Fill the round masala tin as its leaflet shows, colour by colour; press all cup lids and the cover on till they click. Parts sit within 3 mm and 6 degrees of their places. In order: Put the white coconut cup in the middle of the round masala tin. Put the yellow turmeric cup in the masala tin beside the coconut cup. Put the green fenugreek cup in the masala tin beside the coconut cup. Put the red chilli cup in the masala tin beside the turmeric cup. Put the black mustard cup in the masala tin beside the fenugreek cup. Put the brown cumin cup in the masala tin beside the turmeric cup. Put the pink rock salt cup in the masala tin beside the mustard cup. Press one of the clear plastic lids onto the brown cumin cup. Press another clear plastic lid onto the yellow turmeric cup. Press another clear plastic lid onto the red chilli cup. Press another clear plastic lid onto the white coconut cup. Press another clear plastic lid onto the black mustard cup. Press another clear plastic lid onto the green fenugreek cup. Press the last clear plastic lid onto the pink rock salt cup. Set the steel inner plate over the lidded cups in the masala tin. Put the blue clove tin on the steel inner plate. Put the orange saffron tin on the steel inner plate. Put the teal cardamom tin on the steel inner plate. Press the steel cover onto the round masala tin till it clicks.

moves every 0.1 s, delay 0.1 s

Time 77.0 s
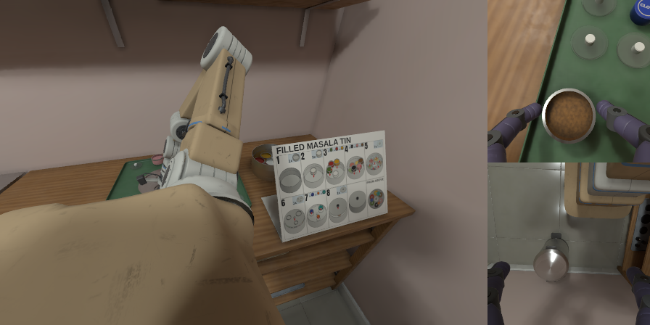C535 R575594191500600500474500597126t500426646i500574647e585517140 L430614337463590476446500584060t500539646i500462647e490506356 E575535

L500499499t500495500i500505499
Lt500495500i500505500
Lt500499500i500500499
Lt500496499i500506499
Lt500492499i500513498
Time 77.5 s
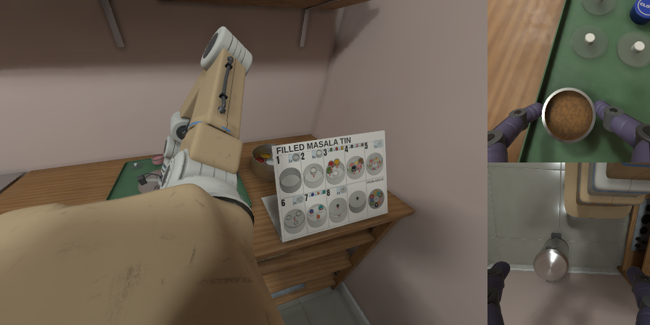C535 R575594191500600500474500596126t500426646i500574647e585517140 L430614337463590477446500584054t500535646i500464646e490506356 E575535

Lt500488498i500518497
hold
Lt500488498i500517497
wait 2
L499486499i500518496
L499471499
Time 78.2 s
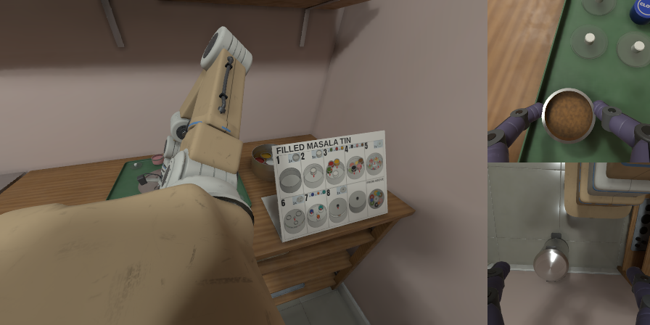C535 R575594191500600500474500596126t500426646i500574647e585517140 L430614337463590476446500584050t500534646i500466647e490506356 E575535

L499457499500501500500e521475478
L498450502500502500500e528479477
L494454513500507500500e530492485
L491464525500513500500e525505496
L489480532499516500500e516515507
